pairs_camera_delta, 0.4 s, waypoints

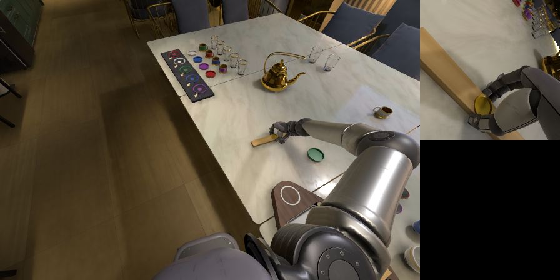R 319 -19 815, 0 57 82, -33 -77 54, 29, tips 13 17 105, 17 59 105, 4 59 106, -8 34 55. Base. Head -15 55. Camera 674, 0 -57 -82

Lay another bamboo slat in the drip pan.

position x=+0 y=-4 z=-6 rotation rx=-0.5 ry=+0.0 rz=-0.4 grip=-15 thumb thumb_x=-1 thumb_y=+8 thumb_z=-2 index index_x=+0 index_y=-4 index_z=-1 middle middle_x=+0 middle_y=-2 middle_z=+0 ring ring_x=+0 ring_y=+0 ring_z=+0 | base forward=+0 left=+0 turn_left=+0.0 | head pan=+0.2 tilt=-0.1
